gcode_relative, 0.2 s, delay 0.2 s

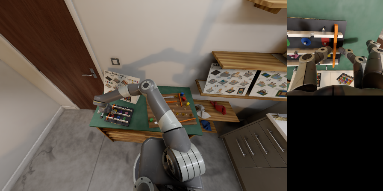R 433 553 915, 15 7 -99, 13 99 9, 20, tips 0 -23 175, 30 102 173, 0 20 178, -30 102 173. Base. Camera 15 164 1791, 60 6 -79, 9 -100 0

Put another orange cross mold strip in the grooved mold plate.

G91 G1 X4.6 Y-43.0 Z6.0 A0.0 B0.1 C-0.5 S33.6
M100 (index) 0.0 4.2 -3.2
M100 (ring) 0.0 6.1 -4.7
